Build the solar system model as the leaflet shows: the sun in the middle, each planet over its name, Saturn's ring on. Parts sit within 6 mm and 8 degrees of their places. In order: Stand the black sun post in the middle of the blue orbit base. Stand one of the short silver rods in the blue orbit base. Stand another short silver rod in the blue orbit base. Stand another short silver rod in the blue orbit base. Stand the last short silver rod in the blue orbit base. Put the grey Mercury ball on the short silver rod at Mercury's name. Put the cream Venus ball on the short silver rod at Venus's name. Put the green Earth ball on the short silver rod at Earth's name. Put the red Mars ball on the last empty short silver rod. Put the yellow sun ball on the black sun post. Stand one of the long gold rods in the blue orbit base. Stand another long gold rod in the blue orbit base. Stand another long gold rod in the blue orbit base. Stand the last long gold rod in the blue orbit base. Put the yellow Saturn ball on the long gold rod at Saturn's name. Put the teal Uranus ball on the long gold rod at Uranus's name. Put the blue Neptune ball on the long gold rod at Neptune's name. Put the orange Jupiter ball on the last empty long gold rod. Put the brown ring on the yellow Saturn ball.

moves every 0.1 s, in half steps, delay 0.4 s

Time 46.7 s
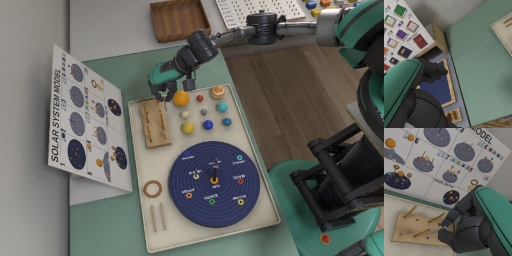C557 R481672391498600501401498512000t515538624i516556625m507544570r490541562l478539557e556659450 L576645281500600500594500533096t515512623i521394624m504394625r488393622l472396602e657640242

R556526397499464503500
R556532397499464503500
R556540400499464503500e499518461
R555546403499468503500e500520462
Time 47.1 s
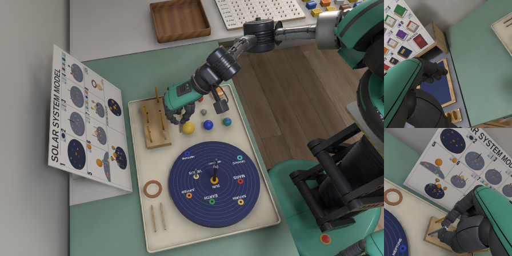C557 R493673370496600501401496488000t515538624i516556625m507544570r490541562l478539557e554661443 L576645281500600500594500533096t515512623i521394624m504394625r488393622l472396602e657640242

R552554409499472503500
R549564416501474502500
R536570433499480503500
R527570453499486503500
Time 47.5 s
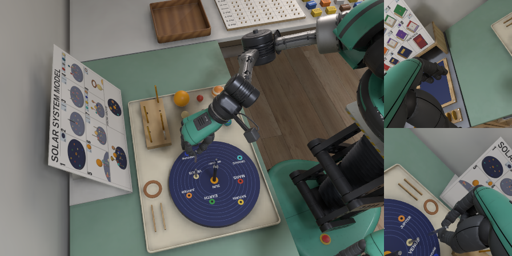C557 R503679350494600500407494464000t515538624i516556625m507544570r490541562l478539557e553665435 L576645281500600500594500533096t515512623i521394624m504394625r488393622l472396602e657640242

R516558476
R508542490
R501522497
R500508500
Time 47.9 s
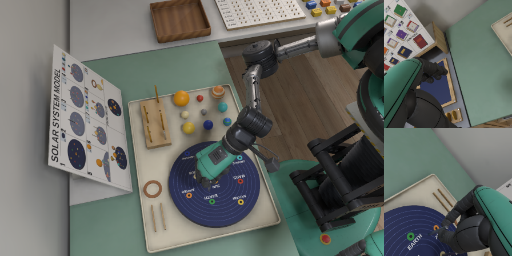C557 R512692334492600500414493449000t515538624i516556625m507544570r490541562l478539557e554670427 L576645280500600500594500533096t515512623i521394624m504394625r488393622l472396602e657640242

hold
hold
hold
R498510501499500494500
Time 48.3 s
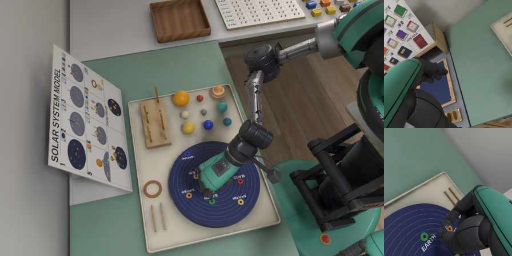C557 R513700332492600500415493448000t515538624i516556625m507544570r490541562l478539557e556674426 L576645281500600500594500533096t515512623i521394624m504394625r488393622l472396602e657640242

R497518499497500488500
R497518499498500489500
R499510498
R500506500
R501506502
hold
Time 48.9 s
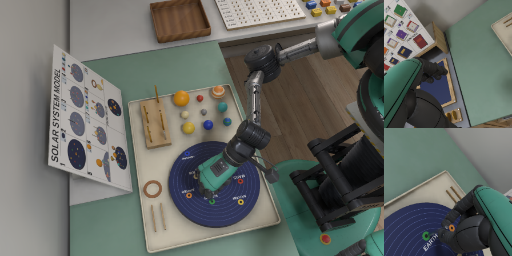C557 R513702332496600499415496448000t515538624i516556625m507544570r490541562l478539557e557675426 L576645281500600500594500533096t515512623i521394624m504394625r488393622l472396602e657640242

hold
hold
R500504500499500498500
R500510500
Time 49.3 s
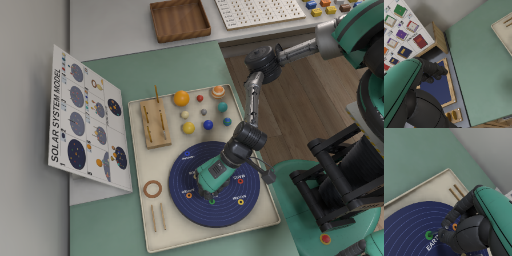C557 R513704332498600498415497448000t515538624i516556625m507544570r490541562l478539557e557675426 L576645281500600500594500533096t515512623i521394624m504394625r488393622l472396602e657640242

R500514500501500497500
R500514500t500502499i500498499
R500508500t500501500i500499500
Rt500499500i500501500
Rt500499500i500501500
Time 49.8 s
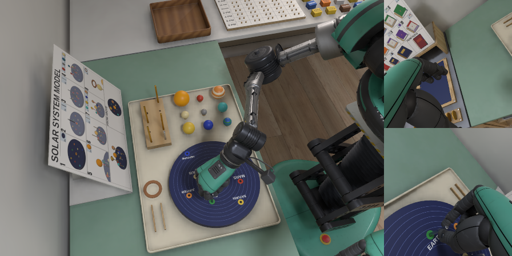C557 R513705332498600498415497448000t515538624i516556625m507544570r490541562l478539557e557676426 L576645281500600500594500533096t515512623i521394624m504394625r488393622l472396602e657640242

Rt500498500i500502500
Rt500497500i499503500
Rt500496500i499504500
Rm500500502r500500502l500500501
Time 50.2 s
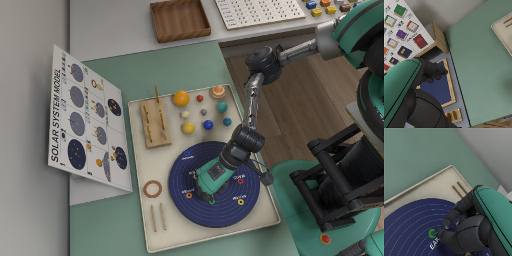C557 R513707332499600498415498448000t515537625i516557626m507544570r490541562l478539557e558676426 L576645281500600500594500533096t515512623i521394624m504394625r488393622l472396602e657640242

Rl500500502
Rt500499500i500501500r500500502
Rm499500502r500500502
Rl501500501
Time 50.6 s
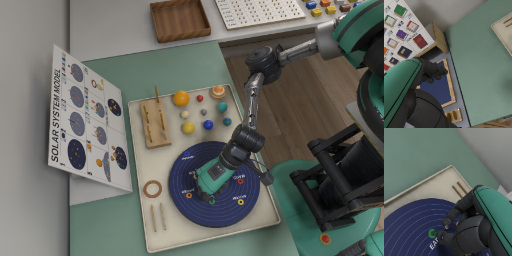C557 R513707332499600498415498448002t515534624i516559625m507544570r490541562l478539557e558676426 L576645281500600500594500533096t515512623i521394624m504394625r488393622l472396602e657640242

Rm500500502
hold
hold
R500484500t500499500i500501500
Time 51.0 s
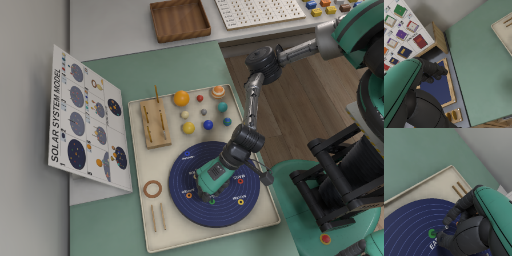C557 R513707332499600498415498448005t515533624i516561625m506544572r490541565l478539559e558676426 L576645281500600500594500533096t515512623i521394624m504394625r487393622l472396602e657640242

R500466500e491484501
R498450504t500499500e487476501
R492446514
R479446534503498501500
R464450555504496502500
R450462575508492505500
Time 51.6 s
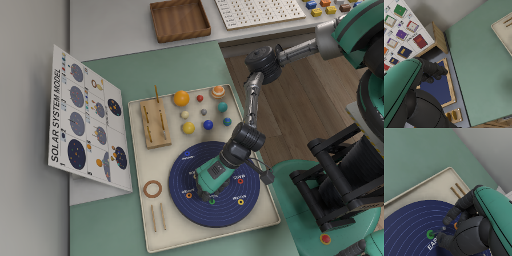C557 R513704332499600498415498448006t515532624i516562625m507544574r490541566l479539559e557675426 L576645281500600500594500533096t515512623i521394624m504394625r488393622l472396602e657640242

R440476589510490505500
R435490596511490507500
R435498596511490507500
R436506598511488507500
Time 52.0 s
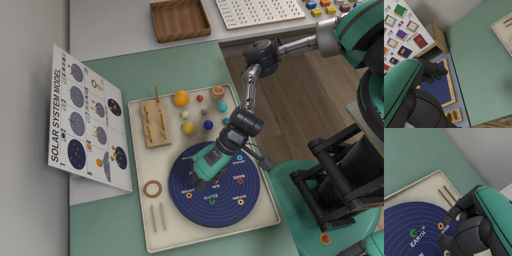C557 R509693338498600500415498447007t515531624i516562625m507544574r490541566l479539559e555670430 L576645280500600500594500533096t515512623i521394624m504394625r488393622l472396602e657640242

R435512596511488507500e513480555
R435522596510490505500e514482553
R439526592509490506500
R447532582508492505500
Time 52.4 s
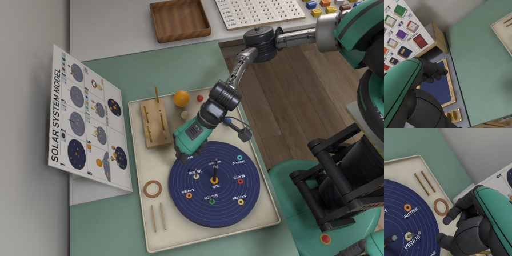C557 R497690357493600507419498441007t515531624i516562625m507544574r490541566l479539559e556666441 L576645281500600500594500533096t515512623i521394624m504394625r488393622l472396602e657640242

R457534567506494506500
R471534544
R485528526
R495516510
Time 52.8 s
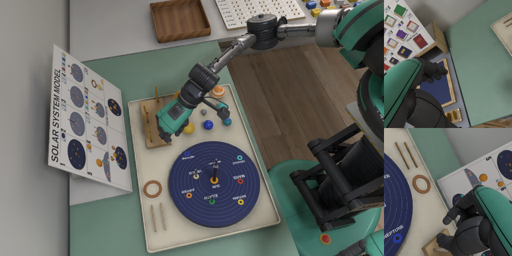C557 R484694376489598513424500435007t515531624i516562625m507544574r490541566l479539559e558663452 L576645281500600500594500533096t515512623i521394624m504394625r488393622l472396602e657640242

R499506503
hold
hold
hold
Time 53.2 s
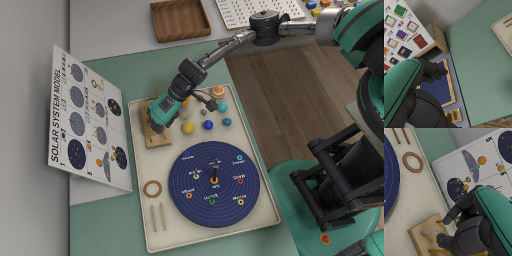C557 R477701386486598515426500433007t515531624i516562625m507544574r490541566l479539559e560663455 L576645281500600500594500533096t515512623i521394624m504394625r488393622l472396602e657640242

hold
R501498497
hold
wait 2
R500514500
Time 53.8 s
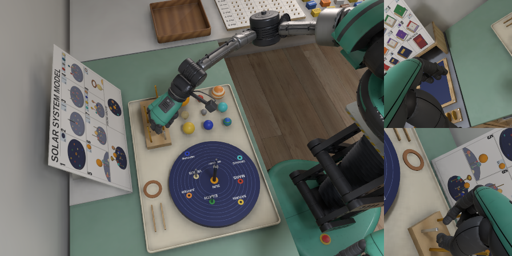C557 R477701387486598515426500433007t515531624i516562625m507544574r490541566l479539559e561664455 L576645281500600500594500533096t515512623i521394624m504394625r488393622l472396602e656640242

R501526502
R501534502502500499500
R499530503
R500520500
R500508500
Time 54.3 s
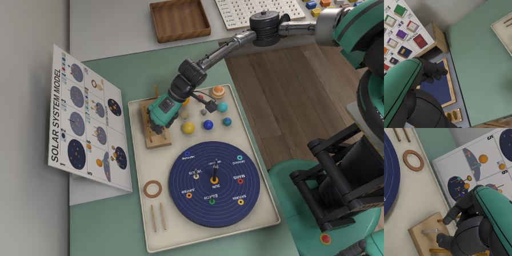C557 R477702387486598515426500433007t515531624i516562625m507544574r490541566l479539559e561664455 L576645281500600500594500533096t515512623i521394624m504394625r488393622l472396602e656640242

hold
Rt500503500i500497500
Rt500505500i500495500
Rt500505500i500495500
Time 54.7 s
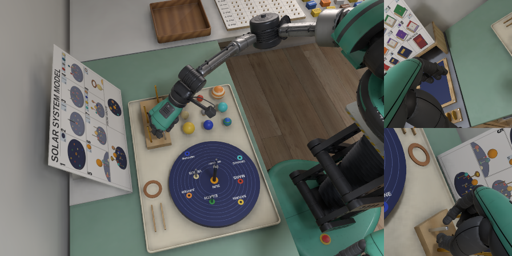C557 R477708387486598516426501433007t515531624i516562625m507544574r490541566l479539559e561666455 L576645281500600500594500533096t515512623i521394624m504394625r488393622l472396602e656640242

Rt500505500i501495500
Rt500505500i501495500
Rt500505500i501494500
Rt500502499i500497499
Rt500503498i500496498m500500498r500500499l500500499
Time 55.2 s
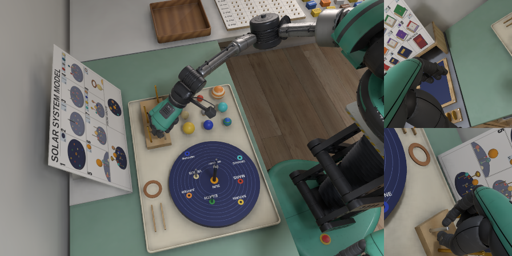C557 R477708387486598516426501433001t515535624i516558626m507544574r490541566l479539559e561666455 L576645281500600500594500533096t515512623i521394624m504394625r488393622l472396602e657640242

Rt501503498i501496498m500500497r500500498l500500498
Ri500499499r500500497
Ri500501499m500500498l500500498
hold
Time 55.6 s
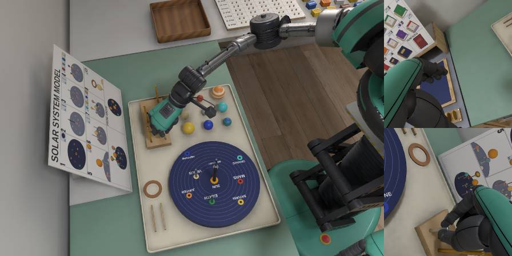C557 R477708387486598516426501433000t515538625i516556627m507544574r490541566l479539559e561666455 L576645281500600500594500533096t515512623i521394624m504394625r488393622l472396602e657640242

hold
R500484500
R502470499
R500458500
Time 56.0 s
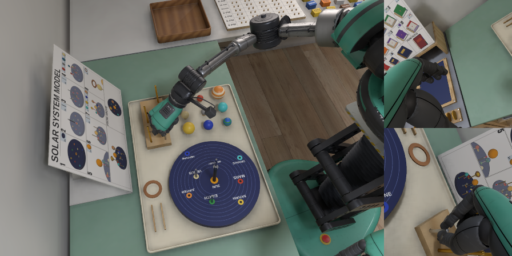C557 R477708387486598516426501433000t515535625i516552626m507544571r490541563l478539557e561666455 L576645281500600500594500533096t515512623i521394624m504394625r488393622l472396602e657640242

R502456499
R509454495
R522454486500498500500
R543454471500496500500
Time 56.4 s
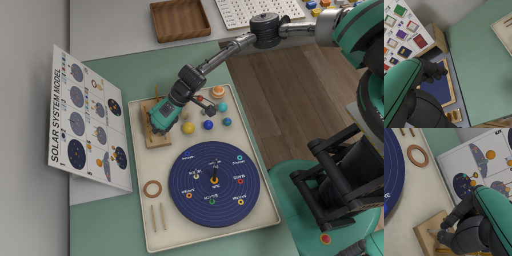C557 R477705387486598516426501433000t515536625i516552626m507544570r490541563l478539557e561665455 L576645281500600500594500533096t515512623i521394624m504394625r488393622l472396602e656640242

R563454457502494499500
R580460446502492499500
R588464441502490499500e496492498
R593470438502490499500
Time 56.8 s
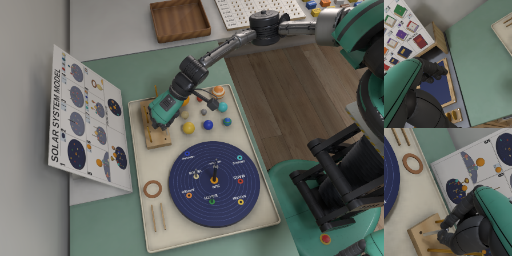C557 R479697385486598516426500432000t515536625i516552626m507544570r490541563l478539557e560663455 L576645281500600500594500533096t515512623i521394624m504394625r488393622l472396602e656640242

R593474438502488499500
R597482436502488499500
R597488436500488500500
R597498436500488500500
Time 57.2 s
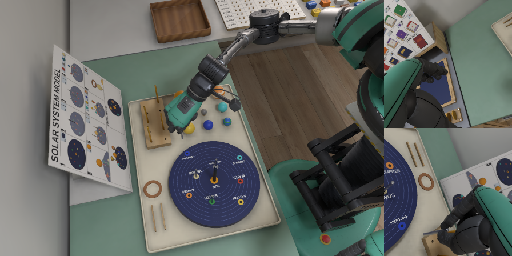C557 R493689375485598516430501429000t515536625i516552626m507544570r490541563l478539557e560662455 L576645281500600500594500533096t515512623i521394624m504394625r488393622l472396602e656640242

R595508437502488499500
R590522440503488501500
R581538445503490501500
R564552458502494499500
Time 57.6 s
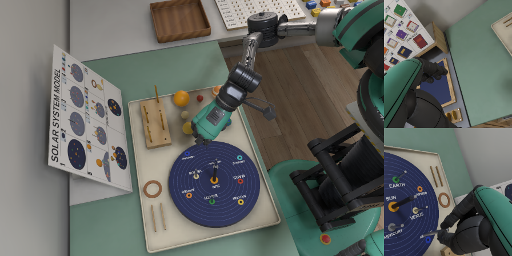C557 R512684362483597515436501423000t515536625i516552626m507544570r490541563l478539557e558663451 L576645281500600500594500533096t515512623i521394624m504394625r488393622l472396602e657640242

R543558471499496498500
R522552486
R509538495e508508505
R503520501
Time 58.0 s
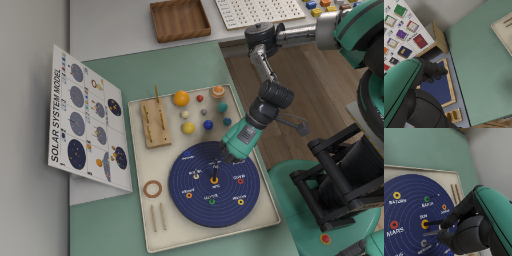C557 R530689350481597516442502419000t515536625i516552626m507544570r490541563l478539557e557667443 L576645281500600500594500533096t515512623i521394624m504394625r488393622l472396602e657640242

R500506500
hold
hold
hold
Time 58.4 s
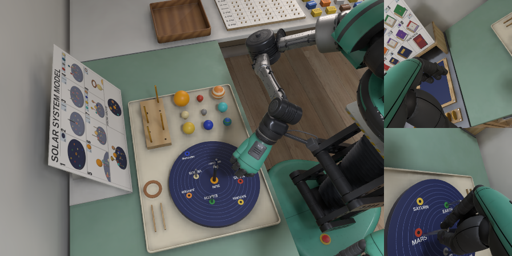C557 R536699346482597515443502418000t515536625i516552626m507544570r490541563l478539557e559672442 L576645281500600500594500533096t515512623i521394624m504394625r488393622l472396602e657640242

hold
hold
R499500503
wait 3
R501508502490500504500
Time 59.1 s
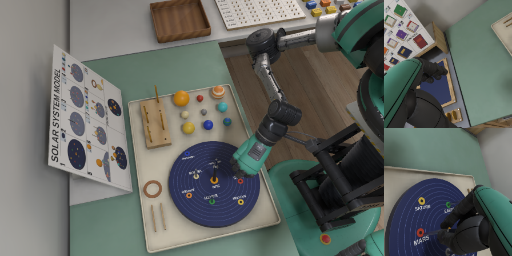C557 R536700346482597515443502418000t515536625i516552626m507544570r490541563l478539557e559672442 L576645281500600500594500533096t515512623i521394624m504394625r488393622l472396602e657640242

R501516502482500504500
R502514503483500503500
hold
hold
